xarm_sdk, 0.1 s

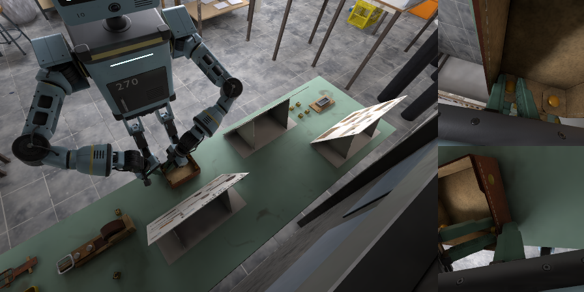R 394 -87 839, -3 37 -93, 8 -92 -38, 0. L 389 -45 833, -3 -66 -75, 99 7 -10, 17. Base. Camera 934 -96 1795, -46 30 -83, 50 86 3
right.set_servo_cartesian([394.4, -87.1, 838.8, -157.9, -0.2, 5.0])
right.set_gripper_position(0)
left.set_servo_cartesian([389.2, -45.3, 832.9, -172.6, 40.4, 98.7])
left.set_gripper_position(130)
base.move(0.0, 0.0, 0.0)

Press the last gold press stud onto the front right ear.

right.set_servo_cartesian([394.6, -86.2, 838.8, -157.9, -0.2, 5.0])
left.set_servo_cartesian([390.1, -50.6, 832.9, -172.7, 40.4, 98.7])
left.set_gripper_position(0)
base.move(0.1, 0.0, 0.0)
